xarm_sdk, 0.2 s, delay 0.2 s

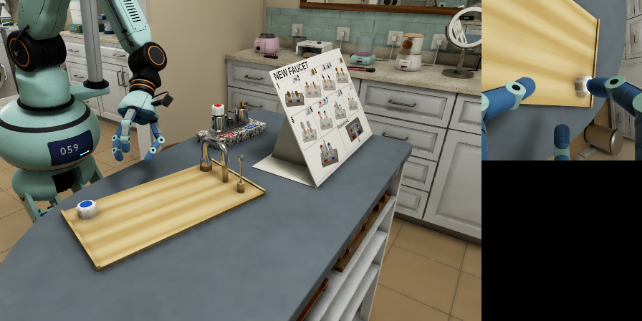R 487 -68 941, 41 -60 -68, -50 -77 39, 60, tips 0 -38 147, 33 19 147, -33 19 147. Camera 1140 -494 1292, -55 70 -45, 79 62 0
arm.set_servo_cartesian([487.0, -67.9, 941.4, 150.5, -38.2, -13.6])
arm.set_gripper_position(359)
arm.move_thumb(0.0, -38.0, 147.2)
arm.move_index(32.9, 19.1, 146.6)
arm.move_middle(-32.7, 19.2, 146.8)

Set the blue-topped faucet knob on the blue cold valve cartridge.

arm.set_servo_cartesian([494.7, -122.4, 927.0, 150.8, -37.6, -30.3])
arm.set_gripper_position(356)
arm.move_thumb(0.0, -37.9, 147.2)
arm.move_index(32.5, 19.0, 146.5)
arm.move_middle(-32.6, 19.2, 146.8)
